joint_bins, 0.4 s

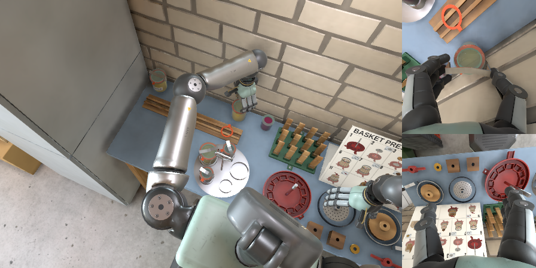R joints 143 63 -127 142 -80 23 73, 351 -291 267, -1 0 -100, 0 100 0, 126, tips 0 -75 145, 23 74 147, 0 74 147, -23 74 147. L joints 101 18 -118 60 -73 21 2, 664 198 149, -1 0 -100, 66 75 0, 81, tips 0 49 145, 23 -44 147, 0 -50 146, -23 -43 147. Torso joints 779. Base. Camera -22 76 1291, 37 18 -91, 41 -91 -1

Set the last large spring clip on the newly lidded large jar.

128 128 128 128 128 128 128 255 128 128 128 128 128 128 128 128 128 128 128 128 123 127 127 124 132 127 126 133 128 128 128 128 128 128 128 128 128 128 128 128 128 128 128 128
